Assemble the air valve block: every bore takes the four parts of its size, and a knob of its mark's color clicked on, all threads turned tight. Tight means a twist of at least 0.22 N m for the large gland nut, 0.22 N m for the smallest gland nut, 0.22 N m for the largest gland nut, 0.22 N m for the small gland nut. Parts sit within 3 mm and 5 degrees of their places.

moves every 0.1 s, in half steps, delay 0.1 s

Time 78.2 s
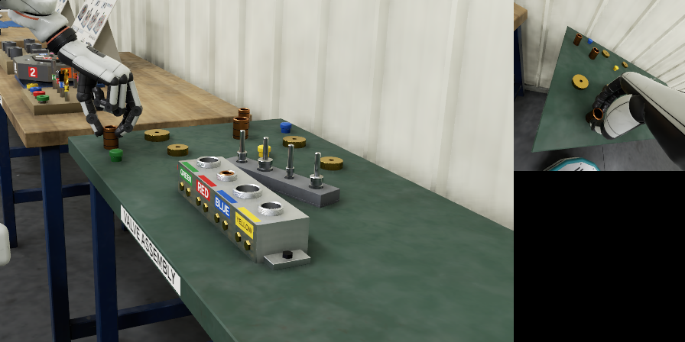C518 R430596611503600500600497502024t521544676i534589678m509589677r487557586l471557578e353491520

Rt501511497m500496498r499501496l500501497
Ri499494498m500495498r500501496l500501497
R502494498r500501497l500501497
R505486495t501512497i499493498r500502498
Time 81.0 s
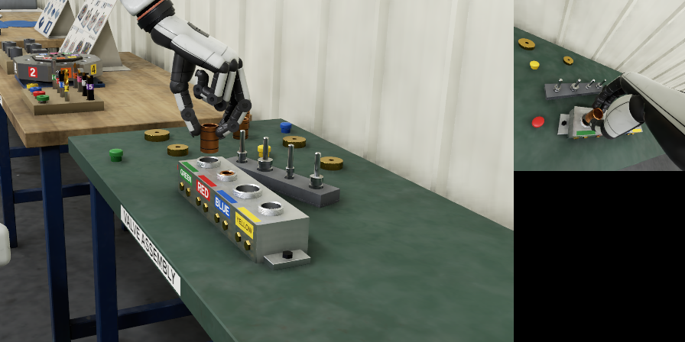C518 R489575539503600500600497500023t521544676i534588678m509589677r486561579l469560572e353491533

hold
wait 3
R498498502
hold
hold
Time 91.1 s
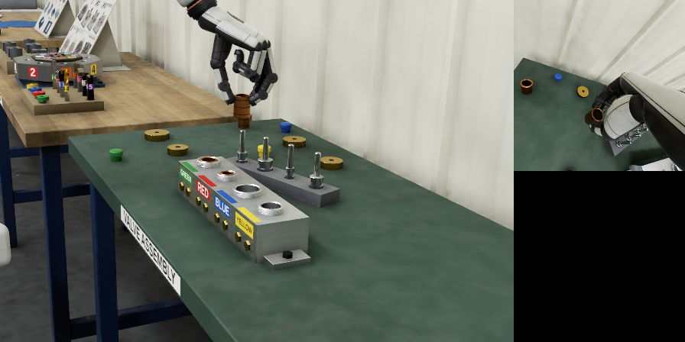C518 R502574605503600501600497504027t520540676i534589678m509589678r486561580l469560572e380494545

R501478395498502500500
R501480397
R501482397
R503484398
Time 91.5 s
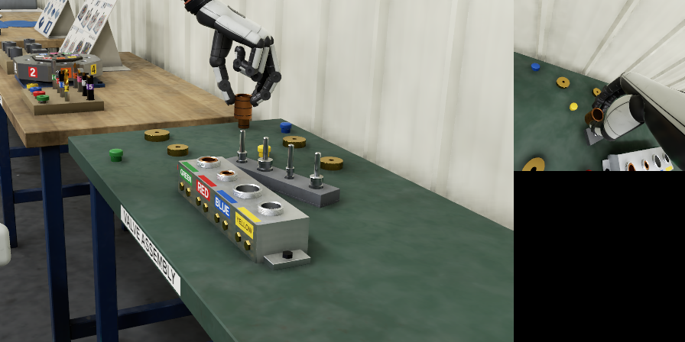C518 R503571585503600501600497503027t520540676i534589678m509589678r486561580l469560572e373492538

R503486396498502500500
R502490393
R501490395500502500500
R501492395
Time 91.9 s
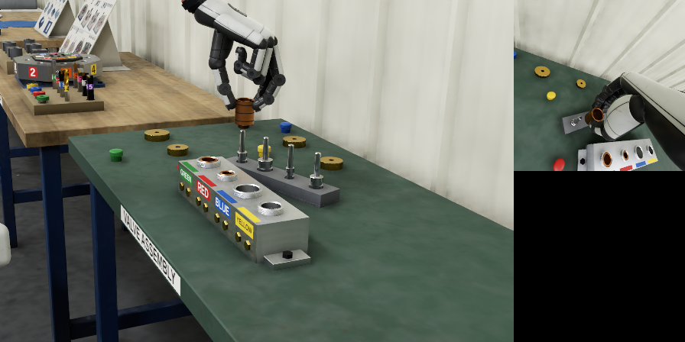C518 R504569562503600501600497502027t520540676i534589678m509589678r486561580l469560572e368491534

R503494396498502500500
R501498395
R501500395
R503500398
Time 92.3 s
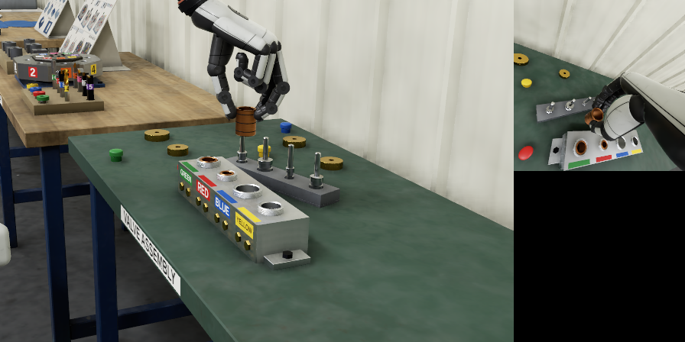C518 R505568539503600501600497502027t520540676i534589678m509589678r486561580l469560572e367491532

R503502398
R503506402498502500500
R502508409
R501514417
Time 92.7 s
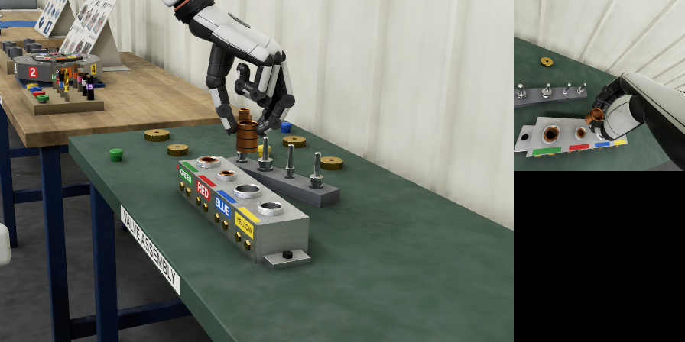C518 R506569517503600501600497501027t520540676i534589678m509589678r486561580l469560572e371491530

R501516434
R500516454500502500500
R499514474
R498510488t503515497i498490497
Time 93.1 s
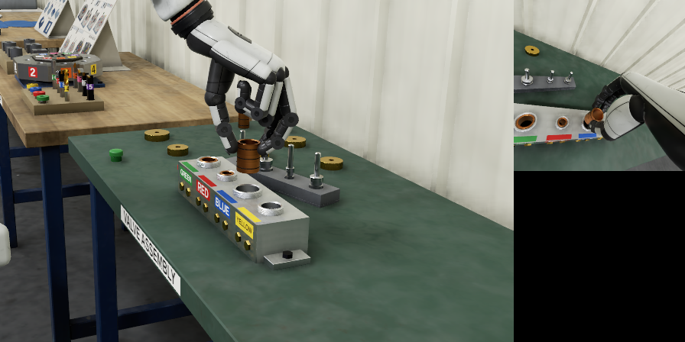C518 R506573504503600501600497500027t520540676i534589678m509589678r486561580l469560572e374492528

R499506496
R498502500498500500500
hold
R500498502
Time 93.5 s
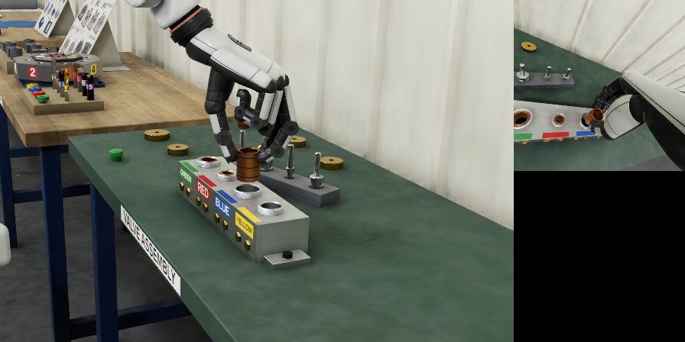C518 R506575503503600500600497500027t521540677i533589678m509589678r486561580l469560572e374492528

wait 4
R498498502
hold
hold
R498498502
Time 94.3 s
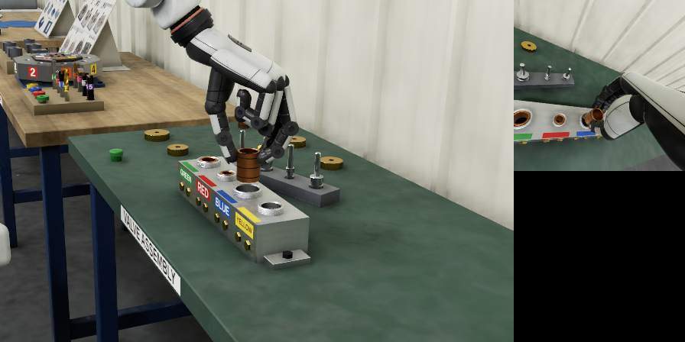C518 R506575503503600500600497500027t521540677i533589678m509589678r486561580l469560572e374492528

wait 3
R498500502
R500504500
R500508500
R498510500t501515496m500496498
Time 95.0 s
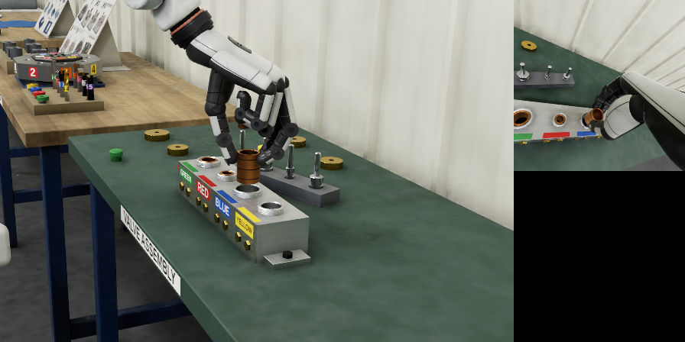C518 R507576503503600500600497500027t521540677i533589678m509589678r486561580l469560572e375492528

R498510502
R498508502
R498508502
R498508500
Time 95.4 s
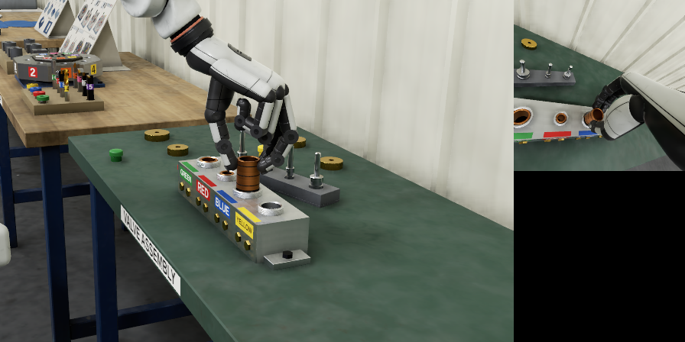C518 R506579503503600500600497500027t520540677i533589678m509589677r486561580l469560572e375492528

R498510500
R498510500
R500508502
R500508502
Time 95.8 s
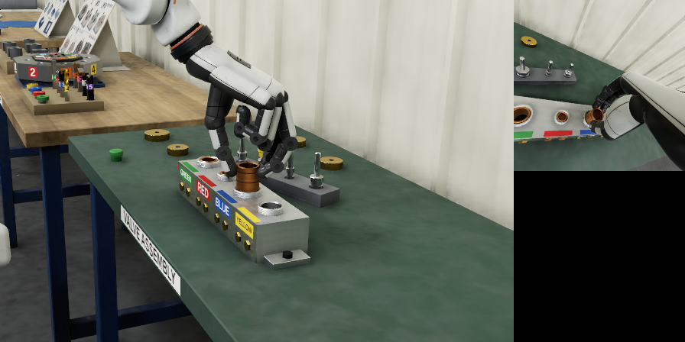C518 R506581503503600500600497500027t520540677i533589678m509589677r486561580l469560572e376492527

R498508502
R498508500
R498508500
R498508500
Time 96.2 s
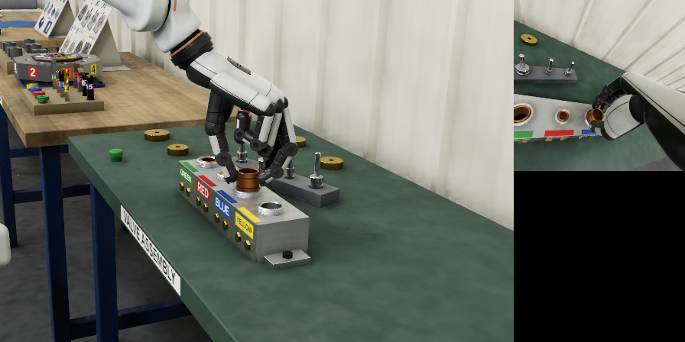C518 R506584503503600500600497500027t520540677i533589678m509589677r486561580l469560572e376492527

R498506502
hold
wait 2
Rt501508498i499494498m500497499
R500498500500498500500t500501500i500499500m500499500
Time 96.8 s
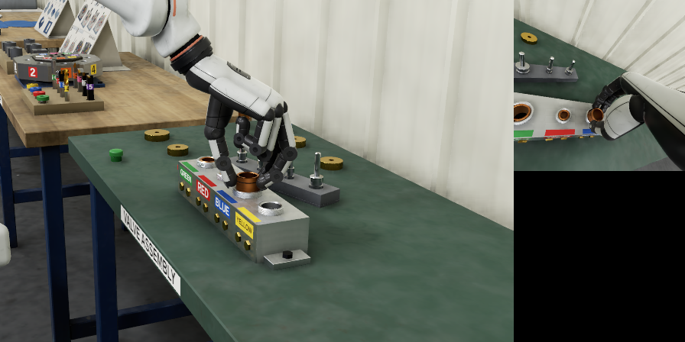C518 R506585503503600500600497500027t520540677i533589678m509589677r486561580l469560572e376492527

Rt500499500i500501500m500501500
R498496500500498500500t500499500i500502500m500502500
R498492504t500499500i500502500m500503500
R499488508t500497500i500505500m500504500r500499502l500499502
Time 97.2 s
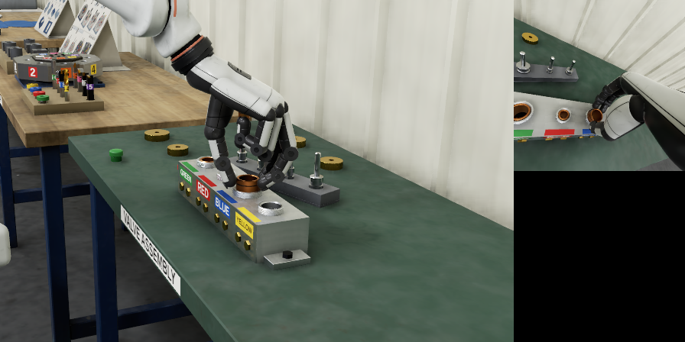C518 R506584503503600500600497502031t520538677i534590678m509591678r486561580l469560572e377492527

R499484524t501494500i500509500m500508500r500498506l499500504
R499478542t501496500r500498504l500498505
R496478566r500498509l502497508
R497482586t501500500l502497505
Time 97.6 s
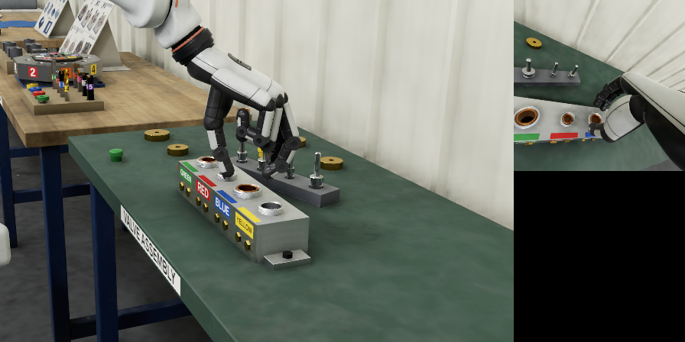C518 R506581510503600500600497502044t520533677i534599678m509599678r486559585l468558577e374492529

R497486598r500499506l501498504
R497488604r500500503l500500502
R496490608r500500502l500500503
R496492606
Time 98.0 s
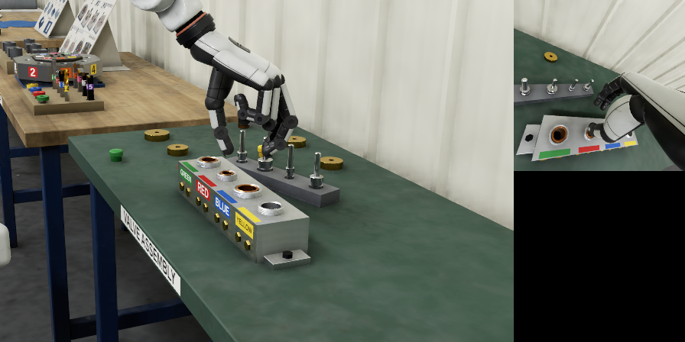C518 R506578531503600500600497502045t521533677i534600678m509599678r486557593l470556583e370491532

R496494608r500500501
R498494609
R498496609
R496498608502498500500
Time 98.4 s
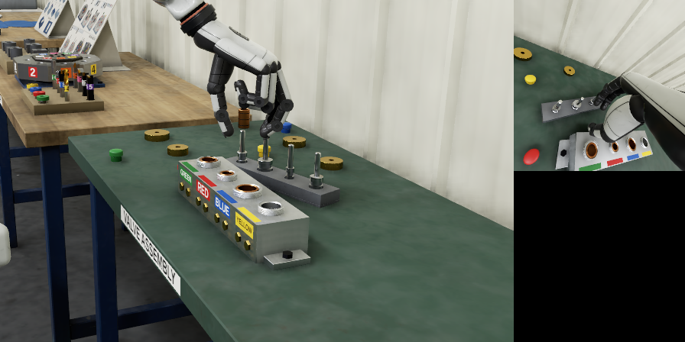C518 R505577558503600500600497502045t521533677i534600678m509599678r486557594l469556585e370491535

R496500608
R496500606
R496500606
R498500609
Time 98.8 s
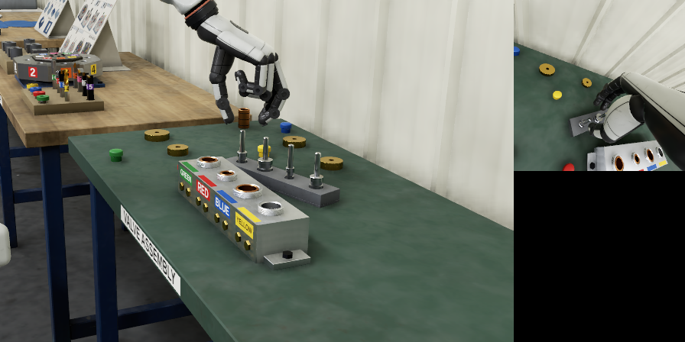C518 R504577579503600500600497502045t521533677i534600678m509599678r486557594l469556585e375492539

R498502607500498500500
R496504606
R496504606
R498504609
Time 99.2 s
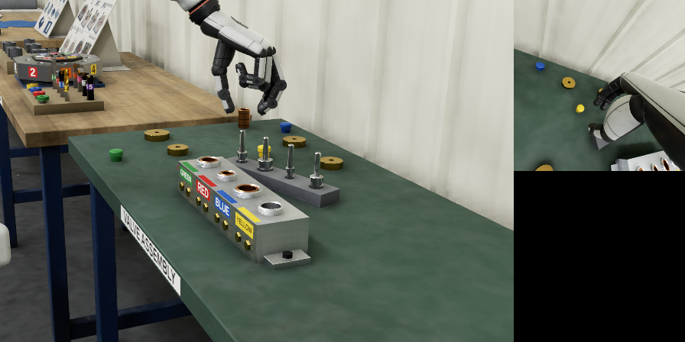C518 R503578605503600499600497503045t521533677i534600678m509599678r486557594l469556585e382495547

R498506607
R496508606
R497508604502498498500
R497508604
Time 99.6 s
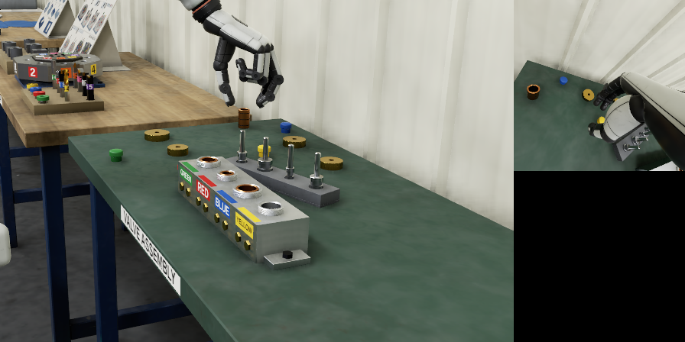C518 R503580626502600499600498503045t521533677i534600678m509599678r486557594l469556585e389500558

R497510602
R497514602
R496516594
R497516582
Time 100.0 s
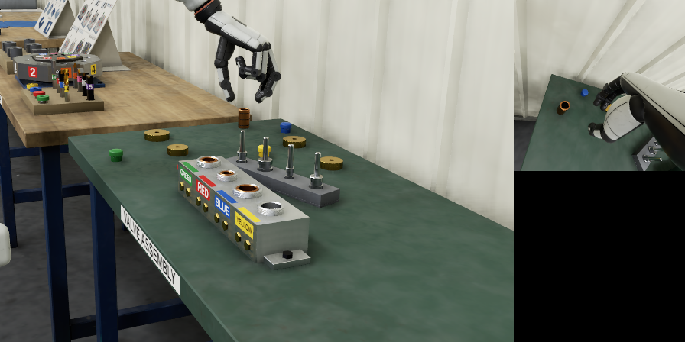C518 R502583649503600499600497503045t521533677i534600678m509599678r486557594l469556585e396508571

R497518566
R498518550
R500516530
R500512514
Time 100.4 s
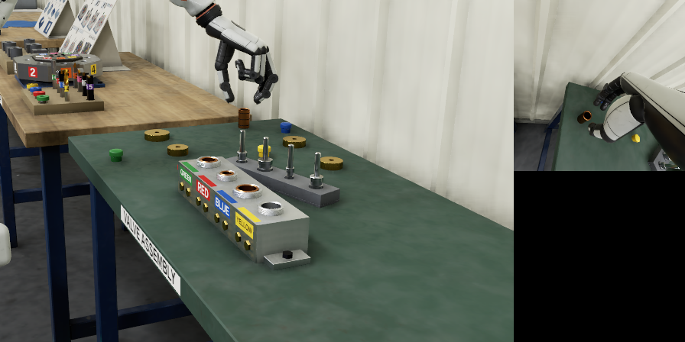C518 R501587663503600499600497503045t521533677i534600678m509599678r486557594l469556585e399515579

R499508504
hold
hold
hold
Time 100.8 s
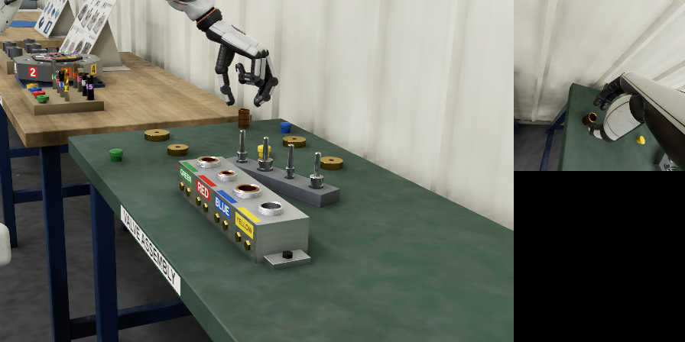C518 R501589664503600500600497504045t521533677i534600678m509599678r486557594l469556585e399515579

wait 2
R501498496
hold
R499498496
hold
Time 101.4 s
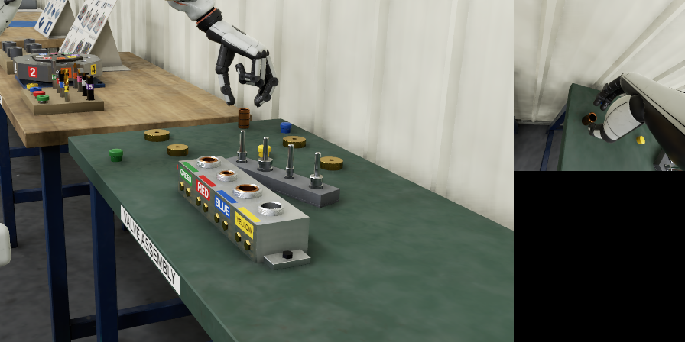C518 R502589664503600500600497504045t521533677i534600678m509599678r486557594l469556585e399515579

hold
R500518498t500504500i500496500m500498500
R498536498t500506500i500494500m500495500
R498536498t500506500i500494500
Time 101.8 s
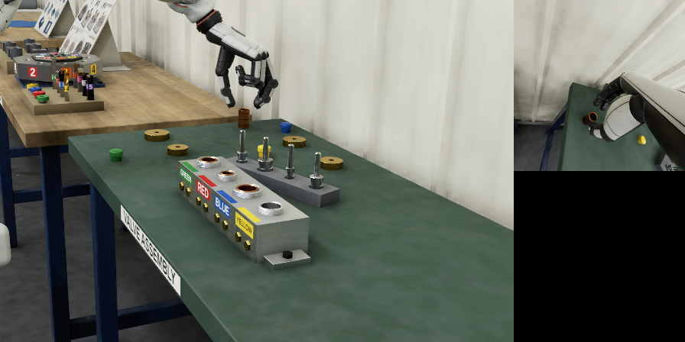C518 R501594663503600500600497504036t521538677i534595678m509596678r486557594l469556585e400515579

R498520500t500505500i500493500m500495500
R498508498t500505500i500494500m500495500
Rt500505500i500493500m500495500
R500498498t500505500i500493500m500495500
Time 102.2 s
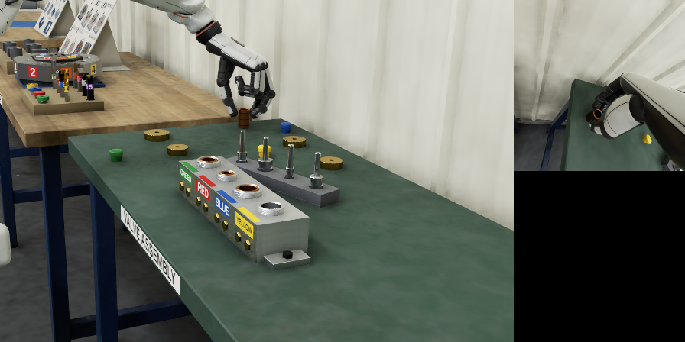C518 R501596663503600500600497504024t522543677i534587679m509590678r486557594l469556585e400516579

Rt500500499i500496499m500495500
Rt500500499i500499499m500495500
Rm500495500
Rm500495500
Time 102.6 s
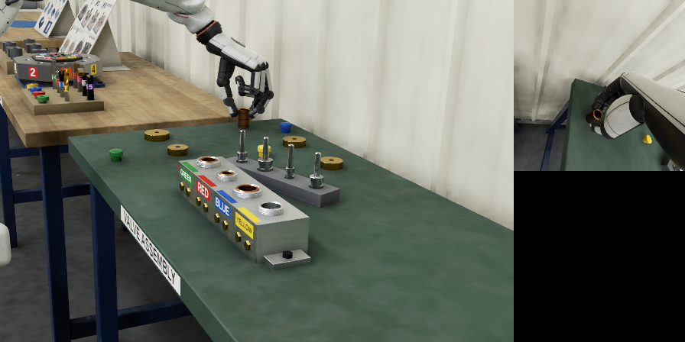C518 R502596664503600500600497504022t521542677i534586678m509584678r486557594l469556585e400516580

Rt500504499i499497499m500499499r500500499l501500499
Rt501510498i499495499m500498498r500500496l501500497
Rt501512498i499494499m500497498l501501496
Rr500500496l501501496
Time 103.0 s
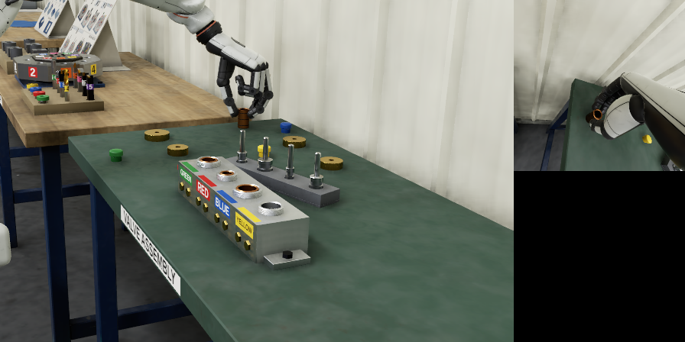C518 R502596664503600500600497504020t522544676i534585678m509584678r486557591l470556582e400516580

Ri499494498m500495498r500500496l501501496
Rr500500496
Rr500501496l500500497
Rm500496498r500501496l500500497
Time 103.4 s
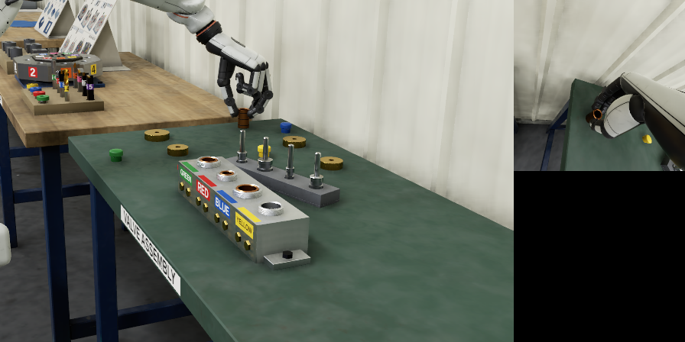C518 R502596664503600500600497504019t521544677i534585678m509584678r486557586l470557578e400516579

R498492498
R499484494t500511497r499501496l500501497
R500472482
R503464464
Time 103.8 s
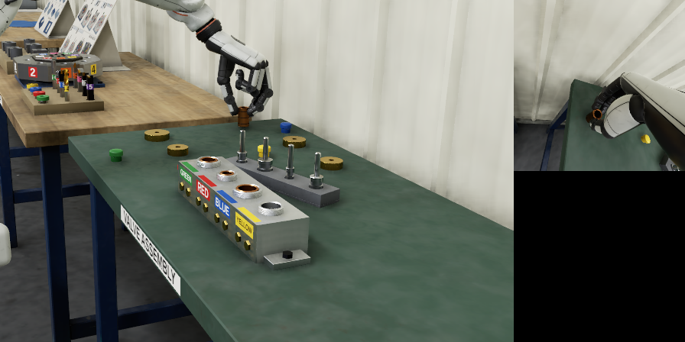C518 R502592661503600500600497504019t521544677i534585678m509584677r486558581l469558574e399514578

R504458440t501511497i499494498r500502498l500501498
R504456420t501512496i499493498m499495498
R506458406t501514496i499492498m499494498r500502499l500501499
R505462400t502515496
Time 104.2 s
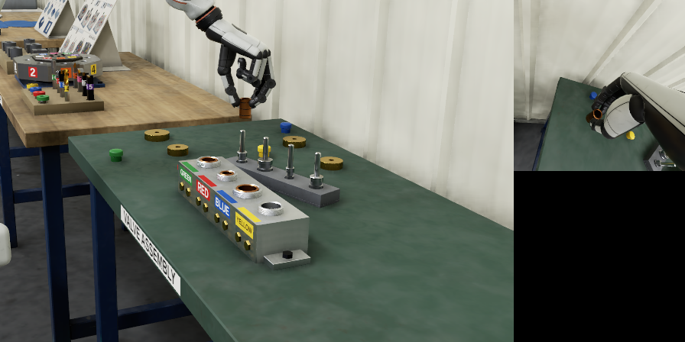C518 R503585646504600501600496504019t521545676i534585678m508584678r486560579l469559572e395506568

R505468396i498492497
R506470394
R506472394
R506474394
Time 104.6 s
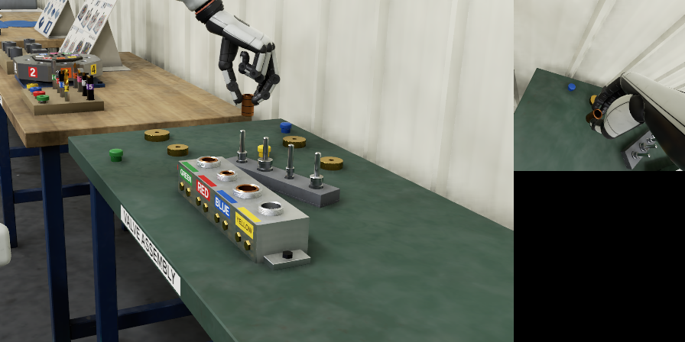C518 R505578621503600501600497504018t521545676i534585678m508584678r486561579l469559572e388498555

R506476394
R506478394500502502500
R506478392
R504480392
